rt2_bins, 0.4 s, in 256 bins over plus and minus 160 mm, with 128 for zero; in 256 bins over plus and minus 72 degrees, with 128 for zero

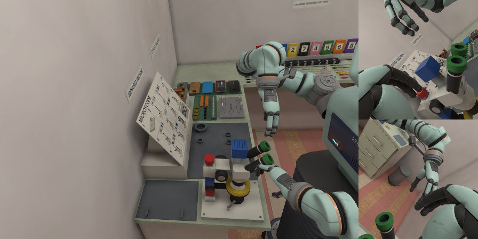R 379 -7 1213, 5 -2 -100, 19 98 -1, 60, tips 13 3 105, 18 75 106, 3 76 105. L 420 134 1124, 20 -42 -89, -36 81 -46, 54, tips 12 -6 105, 17 -73 105, 3 -73 105. Base. Camera 623 505 1681, 3 -79 -62, -99 5 -12

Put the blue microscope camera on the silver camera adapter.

1 128 128 128 128 128 128 63 128 128 128 128 128 128 128 128 128 128 128 128 128 128 128 84 128 128 128 128 128 128 128 128 128 128 128 128
